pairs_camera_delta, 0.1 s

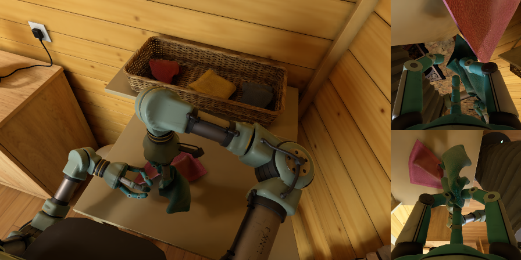R -88 102 634, -7 61 79, -71 53 -47, 5, tips 0 -9 145, 14 8 141, -3 6 146. L -169 200 800, 90 42 8, 29 -74 60, 41, tips 0 17 147, 29 -17 147, -30 -17 147. Base. Camera 874, 7 -61 -79

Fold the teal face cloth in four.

R: position x=+0 y=+0 z=+0 grip=+27 thumb thumb_x=+0 thumb_y=+31 thumb_z=-23 index index_x=-25 index_y=-15 index_z=-19 middle middle_x=+37 middle_y=-26 middle_z=-43 | L: rotation rx=+0.1 ry=-0.1 rz=+0.1 grip=+1 thumb thumb_x=+0 thumb_y=+0 thumb_z=+0 index index_x=+0 index_y=+0 index_z=+0 middle middle_x=+0 middle_y=+0 middle_z=+0 | base forward=+0 left=+0 turn_left=+0.0
